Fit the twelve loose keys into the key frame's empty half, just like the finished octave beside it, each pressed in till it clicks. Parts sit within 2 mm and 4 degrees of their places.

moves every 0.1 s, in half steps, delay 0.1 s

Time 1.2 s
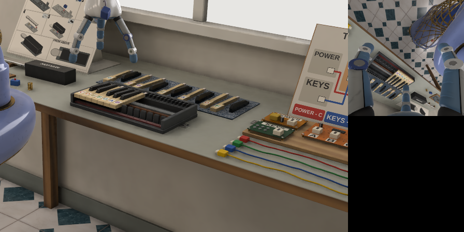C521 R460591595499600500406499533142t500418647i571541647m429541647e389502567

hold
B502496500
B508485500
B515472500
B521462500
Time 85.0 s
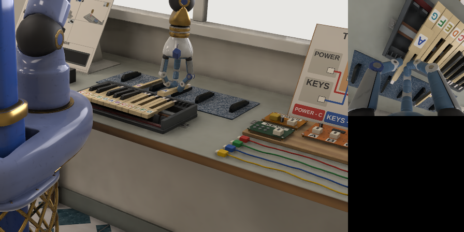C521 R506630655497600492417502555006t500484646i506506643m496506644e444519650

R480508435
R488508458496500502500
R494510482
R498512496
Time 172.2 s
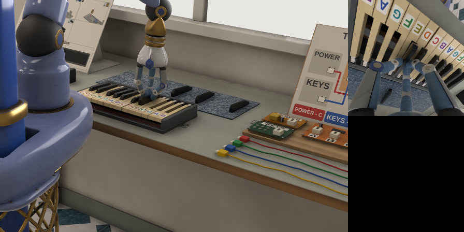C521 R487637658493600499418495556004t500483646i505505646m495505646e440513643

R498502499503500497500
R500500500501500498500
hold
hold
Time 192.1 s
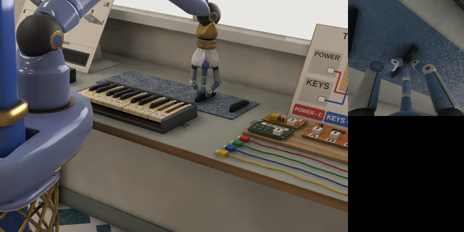C521 R530645693500600500416500555005t500484646i503506645m493505644e464546662

R500460500
R495454493
R487456481e480468493
R476458461496500502500
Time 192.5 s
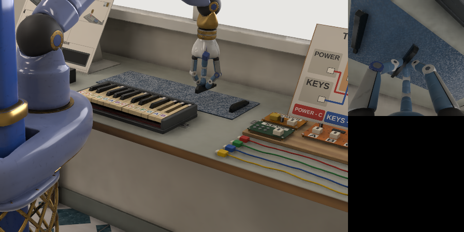C521 R530636691500600500416500555005t500484646i503506645m493505644e462541660

R460456436495502503500
R447464420495502503500
R442480411493500505500
R442494411492500503500e461450469
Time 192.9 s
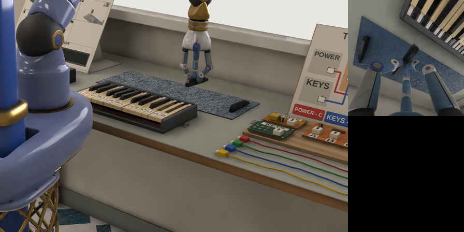C521 R520628677499600498417500556005t500484646i503506645m493505644e454529655

R442498411492502503500e462458470
R441500412490502505500e469460468
R444502412492500506500e473464467
R454504428493500505500
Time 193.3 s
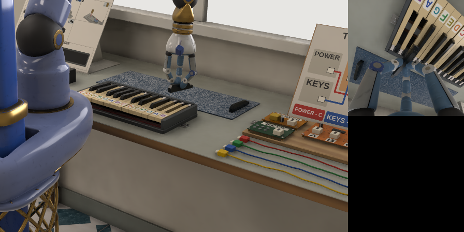C521 R507628658496600493417501556005t500484646i503506645m493505644e446518647

R468504451
R484506473496500502500
R494510489
R498510499
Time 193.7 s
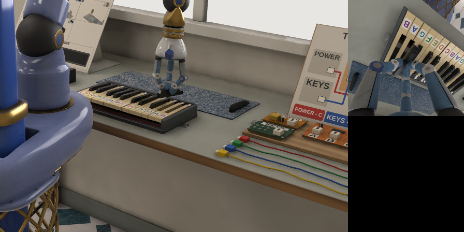C521 R501629648495599491417501556005t500484646i503506645m493505644e443514642

R500508500
hold
hold
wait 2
R500506497505496504500
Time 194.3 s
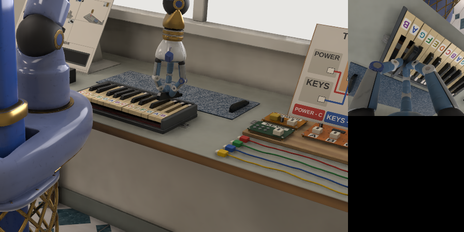C521 R501631648495599490417501556005t500484646i503506645m493505644e444514643

R501512496510492506500
R501516496510492506500
R500516497507494504500
R500516500
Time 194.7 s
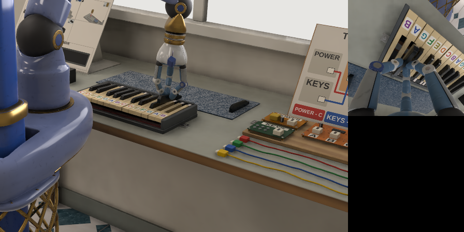C521 R501633648491600495415495552005t500484646i503506645m493505644e448515641

R501512498
R500510500
R500508500
R500506500503500497500
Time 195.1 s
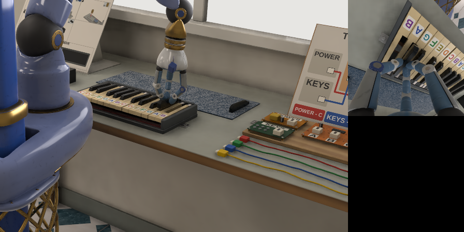C521 R501636648491600497414494551005t500484646i503506645m493505644e450516642

R500506500505500497500
R498504499505500497500
R501502498
R500502500501500498500
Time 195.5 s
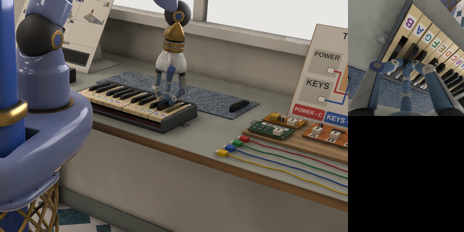C521 R501637648493600499414494551005t500484646i503506645m493505644e450515641

hold
hold
hold
Rt500511495i487491491m511493493
R500502500t500501500i499500500m501500500
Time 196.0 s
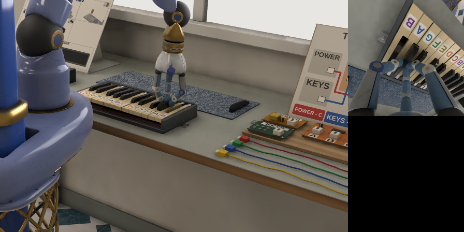C521 R501638648493600500414494551005t500484646i503506645m493505644e450515640

Rt500499500i501500500m499500500
Rt500499500i501500500m499501500
Rt500498499i501500499m499500499
R501500498t500497499i502500499m498501499
